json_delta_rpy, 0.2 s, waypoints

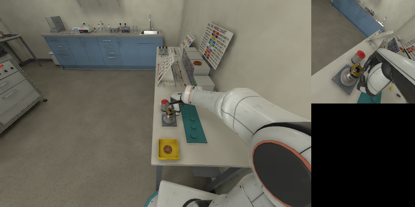R 583 173 108, 4 1 -100, 93 38 4, 5, tips 25 47 155, 25 84 156, 9 62 105, -14 57 94, -30 56 85. Camera 22 176 682, 72 17 -68, 23 -97 0

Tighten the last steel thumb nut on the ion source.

{"arm": {"position": {"x": -0.6, "y": 3.9, "z": 0.6}, "rotation": {"roll": 0.7, "pitch": -0.3, "yaw": 1.1}, "thumb": {"thumb_x": 0.0, "thumb_y": -0.4, "thumb_z": -0.1}, "index": {"index_x": -0.7, "index_y": 1.1, "index_z": 0.6}, "middle": {"middle_x": -0.1, "middle_y": 0.2, "middle_z": -0.7}, "ring": {"ring_x": -0.1, "ring_y": 0.0, "ring_z": -0.9}, "little": {"little_x": 0.1, "little_y": 0.1, "little_z": -0.7}}}
